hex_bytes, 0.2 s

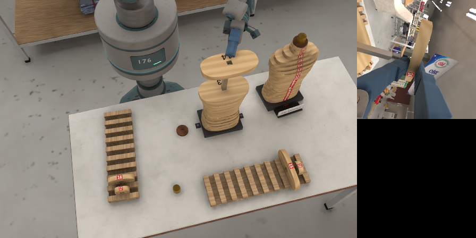R 133 871 715, -26 -3 -96, 3 -100 2, 17. Base. Camera 1283, -4 88 48, 100 5 0

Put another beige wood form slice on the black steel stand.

7DF7C37CD8347CF817FFF800800800
